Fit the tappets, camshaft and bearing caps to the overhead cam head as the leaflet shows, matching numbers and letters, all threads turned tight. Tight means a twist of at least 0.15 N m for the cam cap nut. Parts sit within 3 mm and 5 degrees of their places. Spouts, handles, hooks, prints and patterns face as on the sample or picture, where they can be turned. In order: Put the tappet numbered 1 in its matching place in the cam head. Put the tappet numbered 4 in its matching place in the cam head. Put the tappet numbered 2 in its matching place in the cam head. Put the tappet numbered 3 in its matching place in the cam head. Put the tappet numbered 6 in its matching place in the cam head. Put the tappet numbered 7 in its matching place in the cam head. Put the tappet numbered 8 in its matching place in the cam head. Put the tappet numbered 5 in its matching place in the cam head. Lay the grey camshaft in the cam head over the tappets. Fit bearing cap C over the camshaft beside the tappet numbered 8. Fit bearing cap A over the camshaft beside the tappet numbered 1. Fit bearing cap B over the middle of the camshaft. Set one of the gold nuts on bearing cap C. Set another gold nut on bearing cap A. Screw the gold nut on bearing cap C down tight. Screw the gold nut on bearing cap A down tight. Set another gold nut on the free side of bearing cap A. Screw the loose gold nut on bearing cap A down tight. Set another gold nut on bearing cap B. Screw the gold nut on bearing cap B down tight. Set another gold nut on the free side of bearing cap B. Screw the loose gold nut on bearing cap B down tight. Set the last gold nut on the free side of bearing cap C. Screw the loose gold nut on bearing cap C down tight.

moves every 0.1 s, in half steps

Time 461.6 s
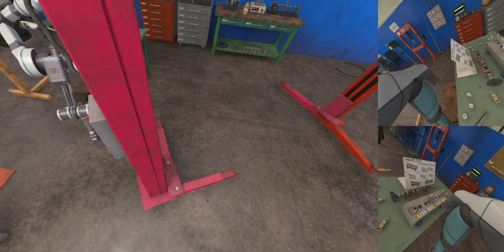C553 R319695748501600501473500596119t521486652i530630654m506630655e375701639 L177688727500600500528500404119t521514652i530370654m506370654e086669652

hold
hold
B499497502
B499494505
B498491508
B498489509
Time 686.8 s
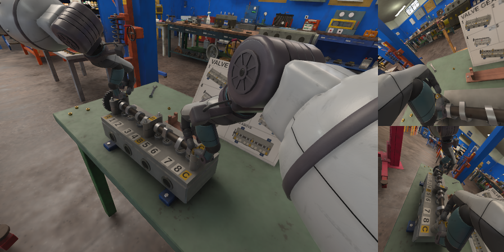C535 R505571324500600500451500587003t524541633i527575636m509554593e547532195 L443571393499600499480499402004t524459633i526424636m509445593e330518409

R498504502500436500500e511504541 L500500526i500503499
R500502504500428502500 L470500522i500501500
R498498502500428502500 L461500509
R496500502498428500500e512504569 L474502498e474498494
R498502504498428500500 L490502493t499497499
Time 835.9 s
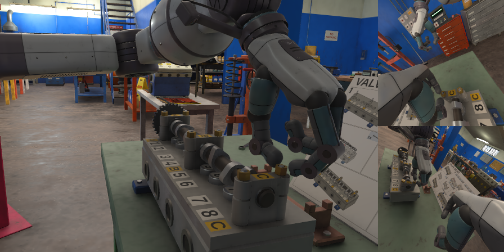C513 R556519283499600500544500590010t524537633i526580635m509554592e468498187 L533535341500600500440499580003t524458633i526424635m509445593e468502461

L466498482t500499500e497490504
L481498469t500501500e510492485
L506502472
L528500494
L534502518
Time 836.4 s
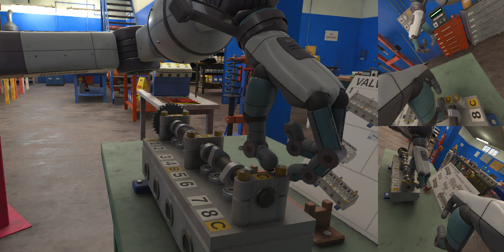C513 R555519283500600500544500590010t524537633i526580635m509554592e468498187 L532534337500600501440499580008t526463634i526425635m509445593e469500459

L520502530t498496499
L496504527t499495499
L473500505t500498500
L466498482
L481498469t500501500
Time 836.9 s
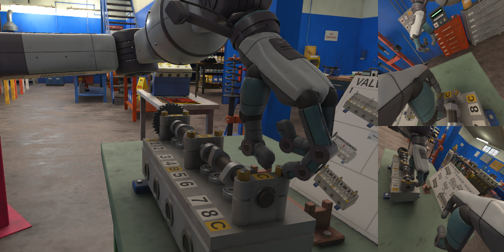C513 R555519283499600500544500590010t524537633i526580635m509554592e468498187 L530535339500600500440500580004t524458633i526423636m509445593e468501461

L506500472e516490478
L527500495
L534502518
L525502525t498496499
L508502519t498495499
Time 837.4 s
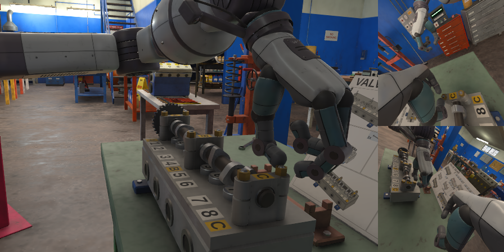C513 R555519283499600500544500590010t524537633i526580635m509554592e468498187 L535535340500600501440499580004t524460634i526425635m509445593e469501460

L498500508
Lt500499500
L498500501t500501500
hold
hold
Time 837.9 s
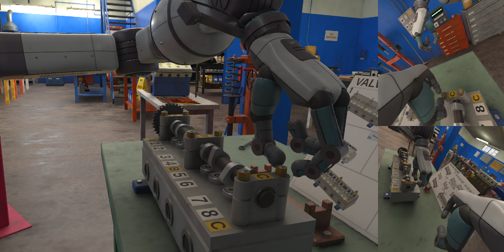C513 R555519283499600500544500590010t524537633i526580635m509554592e468498186 L534535340500600501440499580003t524459633i526425635m509445593e468501461

hold
hold
L495500507
L490500510
L478500496
L468500478
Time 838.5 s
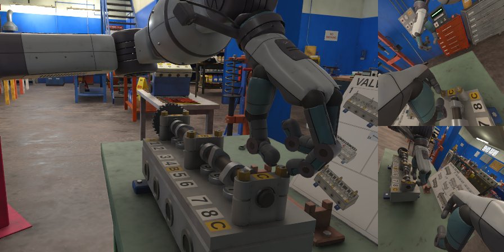C513 R555519283499600500544500590010t524537633i526580635m509554592e468498187 L532535341500600501440500580005t524459633i526423636m509445593e467502462

L482502466e510490485
L505502470
L527498495
L534500518
L520502530t498496498
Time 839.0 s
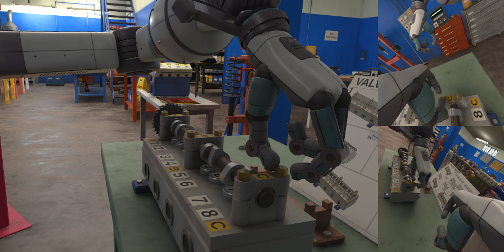C513 R555519283500600500544500590010t524537633i526580635m509554592e468498187 L533534338500600501440499580007t526463635i526425635m509445593e469501459

L494504528t498495498
L472502508t500498499
L466498482
L482498466e513488482
L506500469t500501501
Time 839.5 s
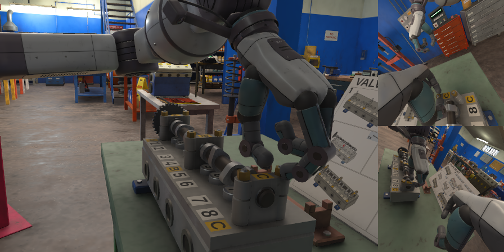C513 R555519283499600500544500590010t524537633i526580635m509554592e468498187 L530535338500600501440499580003t524458633i526424636m509445593e468501460

L528500494
L535502520
L520502533t497495498
L495502530
L472502508
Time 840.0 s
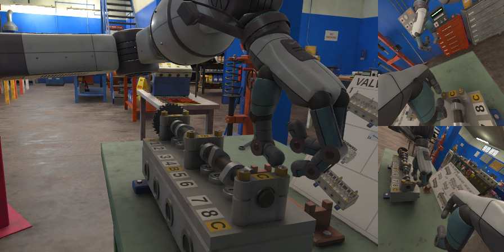C513 R556519283499600500544500590010t524537633i526580635m509554592e468498187 L533535341500600501440499580003t524459633i526425635m509445593e468502461

L466500482t501500500e498490501
L479500466
L505500466t500501500i501505498
L529500491
L536502517i500501500
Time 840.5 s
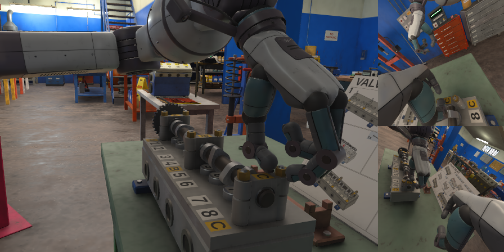C513 R555519283500600500544500590010t524537633i526580635m509554592e468498186 L531534336500600501440499580007t528462634i527425635m509445593e470500458

L523502526t496496499i500499501
L508502523t494494498
L490504503t498496499i500499500
L482500492500494500500t500499500
L485500492500466500500e503502496
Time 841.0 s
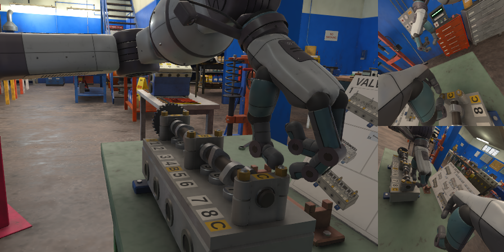C513 R556519283499600500544500590010t524537633i526580635m509554592e468498187 L532535339500600500439499579003t524458633i527424635m509445593e468501460

L495502498500440500500e505502493
L500502500499452498500t501501500
hold
hold
hold
Li500501500
